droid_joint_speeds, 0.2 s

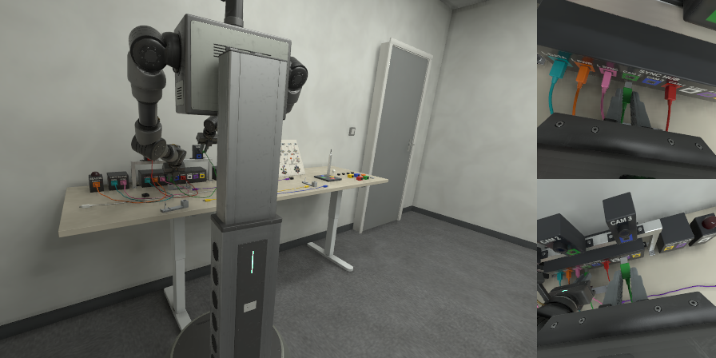R joints 30 5 -39 93 -7 -81 41, 633 -62 219, 62 6 -78, 9 -100 0, 15. L joints 31 2 -45 57 11 -52 41, 674 113 52, 63 6 -78, 10 -100 0, 15. Torso joints 921. Base. Camera -838 346 429, 84 -49 -23, -49 -87 6

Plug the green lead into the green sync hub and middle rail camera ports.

[0.00, 0.00, 0.01, 0.00, 0.00, 0.01, 0.00, 1.00, 0.09, -0.06, 0.05, -0.20, -0.06, 0.09, 0.01, 1.00, 0.000, 0.000, 0.000, 0.00]
